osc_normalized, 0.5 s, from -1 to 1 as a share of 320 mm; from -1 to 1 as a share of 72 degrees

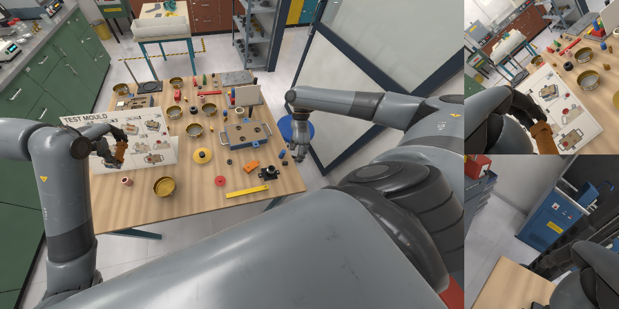R 369 -437 1015, 0 1 -100, -93 36 0, 96, tips 17 -13 122, 29 106 123, 6 107 125, -13 40 67. L 501 212 1179, 0 0 -100, -97 26 -1, 68, tips 17 -2 124, 27 -86 125, 6 -86 125, -14 -43 56. Base. Head -22 58. Camera 114 -25 1591, 49 -19 -85, -37 -93 0

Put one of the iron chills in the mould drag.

[0.001, -0.002, -0.122, 0.000, 0.000, -0.007, -0.70, 0.000, 0.038, 0.006, -0.003, -0.035, 0.003, 0.000, -0.039, 0.000, 0.000, 0.000, 0.000, 0.000, 0.000, 0.000, 0.000, 0.000, 0.000, -0.10, 0.000, 0.000, 0.000, 0.000, 0.000, 0.000, 0.000, 0.000, 0.000, 0.000, 0.000, 0.000, 0.000, 0.000, 0.000, 0.000, 0.000]
